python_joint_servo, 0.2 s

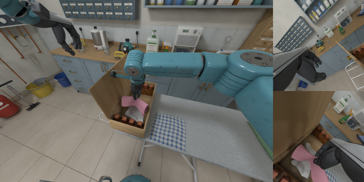R joints 104 4 -95 87 77 -87 96, 472 46 1037, -27 6 -96, 94 -20 -28, 0, tips 16 42 123, 21 58 124, 5 56 124. L joints 106 61 -60 113 72 -92 46, 501 296 1268, 21 0 -98, -98 0 -21, 30, tips 15 -24 124, 21 -69 126, 4 -69 126. Torso joints 334. Base. Head 6 43. Camera 141 8 1395, 73 7 -68, 10 -99 0
right.servo_j([1.813, 0.064, -1.667, 1.516, 1.346, -1.525, 1.671])
right.gripper.move(0.000)
right.move_thumb(0.016, 0.042, 0.123)
right.move_index(0.021, 0.058, 0.124)
right.move_middle(0.005, 0.056, 0.124)
left.servo_j([1.851, 1.071, -1.045, 1.966, 1.256, -1.605, 0.809])
left.gripper.move(0.030)
left.move_thumb(0.015, -0.024, 0.124)
left.move_index(0.021, -0.069, 0.126)
left.move_middle(0.004, -0.069, 0.126)
torso.move(0.334)
base.move(0.000, 0.000, 0.000)
head.move(0.101, 0.752)

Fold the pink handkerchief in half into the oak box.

right.servo_j([1.764, 0.057, -1.680, 1.484, 1.333, -1.495, 1.655])
right.move_thumb(0.018, 0.060, 0.114)
right.move_index(0.020, 0.046, 0.120)
right.move_middle(0.005, 0.052, 0.122)
left.move_middle(0.004, -0.070, 0.126)
